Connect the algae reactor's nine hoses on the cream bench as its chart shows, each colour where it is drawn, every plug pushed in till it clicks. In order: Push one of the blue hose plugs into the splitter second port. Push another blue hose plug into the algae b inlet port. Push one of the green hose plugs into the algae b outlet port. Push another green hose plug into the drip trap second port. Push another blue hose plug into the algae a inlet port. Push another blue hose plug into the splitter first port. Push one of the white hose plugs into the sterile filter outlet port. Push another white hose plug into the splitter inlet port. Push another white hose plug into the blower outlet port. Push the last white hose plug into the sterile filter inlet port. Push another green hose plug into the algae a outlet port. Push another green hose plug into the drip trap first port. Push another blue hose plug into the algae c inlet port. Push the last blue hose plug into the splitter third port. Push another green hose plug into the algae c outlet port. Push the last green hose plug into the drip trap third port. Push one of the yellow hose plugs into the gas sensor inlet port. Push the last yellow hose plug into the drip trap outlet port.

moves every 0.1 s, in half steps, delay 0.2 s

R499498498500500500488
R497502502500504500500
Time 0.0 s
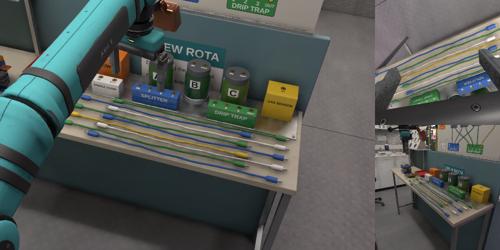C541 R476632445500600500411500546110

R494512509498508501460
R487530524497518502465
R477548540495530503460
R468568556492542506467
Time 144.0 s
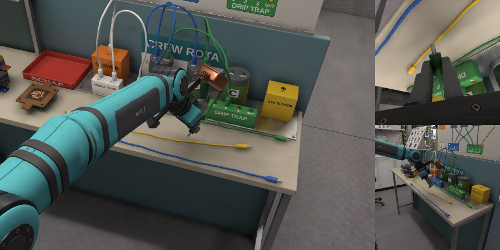C541 R514687469539586533435500576014

R508482568527522462500
R511482568526520460500
R512484570525520458500
R511482575524522454500
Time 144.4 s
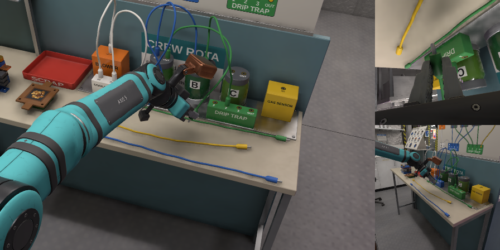C541 R514684481562569538447500585014

R514482580523524452500
R526482582521522454500
R539488577519520457500
R556498563513514466500
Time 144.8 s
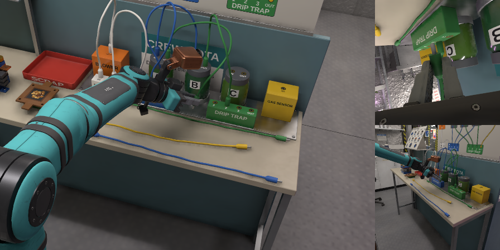C541 R517681497584541536460500592014

R568508548508510477500
R569514532504506488500
R559516522
R542514512
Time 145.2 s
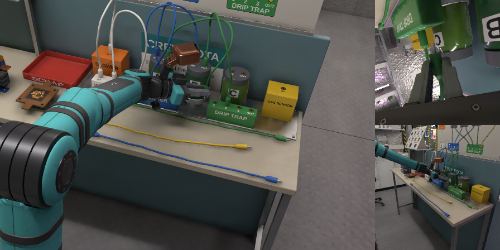C541 R527682507591525532467500594014

R528508505
hold
hold
R500498497
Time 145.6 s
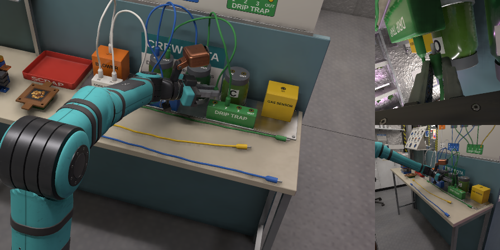C541 R533685509592524532467500594014

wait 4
R502496496
hold
hold
hold
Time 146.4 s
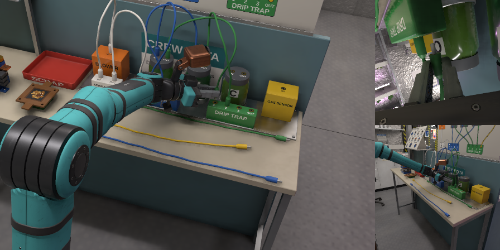C541 R533685509592524532467500595014

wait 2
R499502498502500499500
R499506498
R499512498500500497500
R502516499500500497500
R502518499
